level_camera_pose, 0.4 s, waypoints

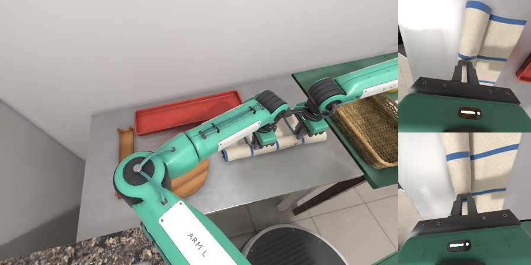R 329 622 384, 0 100 1, -24 -1 97, 12. L 164 617 342, 0 100 -1, -24 1 97, 12. Camera 1477, -6 84 55, 100 7 0
R582656346500600501476499597012 L541654336500600499476501597012

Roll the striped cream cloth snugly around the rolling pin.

R581655357500600500476500597012 L540657340500600500476500597012
